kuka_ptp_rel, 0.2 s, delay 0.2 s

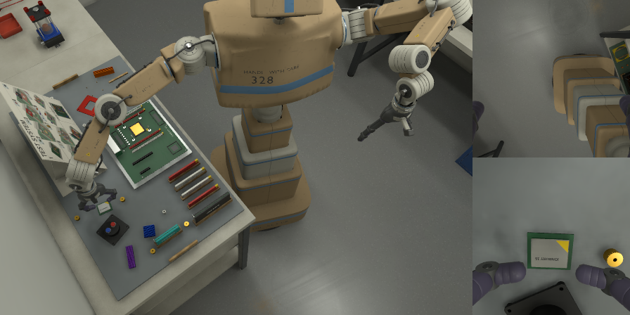R joints 80 70 -123 43 -55 28 -31, 263 -700 44, 0 1 -100, -24 97 1, 42, tips 0 -30 130, 0 29 131. L joints 143 28 -124 105 -73 42 -111, 369 254 360, 0 0 -100, 0 -100 0, 126, tips 0 75 146, 0 -74 147. Torso joints 558. Base. Camera 879 -328 1388, -46 10 -88, 22 97 0

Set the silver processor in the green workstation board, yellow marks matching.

R: PTP_REL {A1 -3.05, A2 -1.49, A3 0.12, A4 -2.36, A5 2.43, A6 1.77, A7 1.15}
R: GRIP(42.4)
L: PTP_REL {A1 0.02, A2 0.03, A3 0.02, A4 0.06, A5 0.00, A6 -0.01, A7 0.03}
